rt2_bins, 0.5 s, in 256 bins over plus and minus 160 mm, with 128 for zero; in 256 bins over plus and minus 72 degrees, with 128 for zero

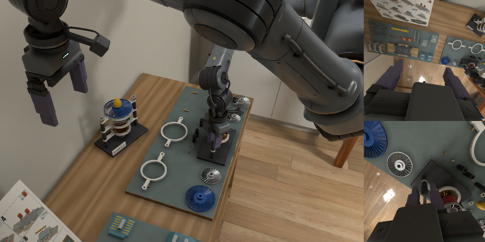R 328 -106 120, 0 0 -100, 76 -65 0, 26. L 541 374 625, 0 0 -100, 0 -100 0, 94. Base. Camera 180 779 1042, 22 -70 -68, -95 -32 3

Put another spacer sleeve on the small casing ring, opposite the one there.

0 129 127 188 128 129 126 185 128 128 128 128 128 128 0 128 128 128
